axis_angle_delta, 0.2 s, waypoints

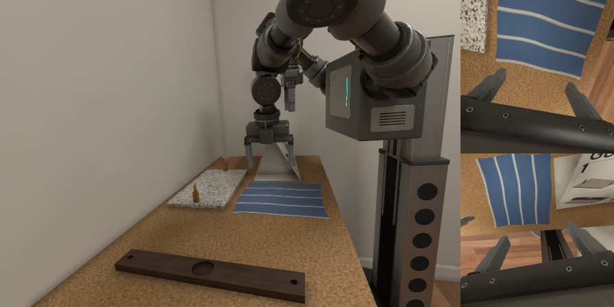R 314 45 304, 0 0 -100, -1 -100 0, 99. L 399 246 158, -3 -18 -98, -98 18 0, 102. Base. Camera 429 906 339, 12 -97 -21, -99 -11 -8

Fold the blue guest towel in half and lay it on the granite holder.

right position: 0.1 0.0 -1.0; rotation: -0.09 -0.09 -0.99 4.0; gripper: 5.9
left position: 0.0 -0.2 -0.4; rotation: 0.66 0.75 0.00 0.5; gripper: 6.2
base: 0.0 0.0 0.0
